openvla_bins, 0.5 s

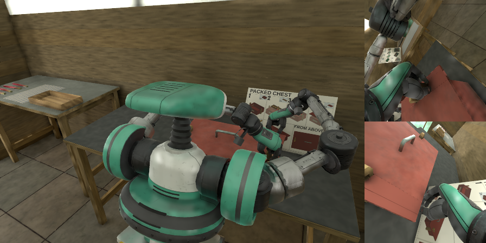R 441 56 1059, 6 89 46, -84 -20 51, 3, tips 15 38 124, 24 56 125, 6 56 125, -10 40 66, -22 39 60. L 331 140 854, 20 71 68, -88 -18 45, 1, tips 16 -34 125, 16 -58 126, 6 -43 74, -10 -41 66, -21 -39 60. Base. Camera 1499, -6 -88 -47

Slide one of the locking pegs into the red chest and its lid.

128 128 128 128 128 128 16 128 128 128 128 128 128 128 128 128 128 128 128 128 128 128 136 121 141 128 128 128 0 128 122 127 129 131 127 128 128 128 128 128 128 128 128 128 128 128 128
